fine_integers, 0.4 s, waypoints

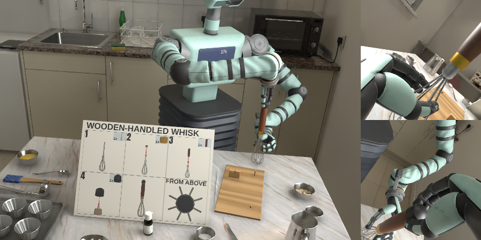R 456 7 1063, 0 -1 -100, -58 81 -1, 19, tips 12 23 104, 18 55 105, 3 55 105. L 461 13 881, 34 -94 -5, -94 -34 -5, 22, tips 13 -20 104, 18 -53 105, 3 -56 105. Base. Camera 1472 -874 1582, -81 42 -42, 44 90 5
45630,683,106253,9628,-29851,214,1926,1238,2312,10427,1777,5500,10458,336,5497,10496,46087,1342,88147,14877,-10973,14673,2230,1303,-1968,10438,1754,-5330,10517,331,-5586,10503,0,0,0

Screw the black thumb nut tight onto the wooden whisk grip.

45379,906,106211,-2605,-31280,-34,536,1299,3286,10224,1794,4964,10308,359,5026,10347,46067,1421,88196,14908,-11071,14705,735,1443,-3366,10109,1706,-4568,10281,303,-4972,10239,-3,-1,6
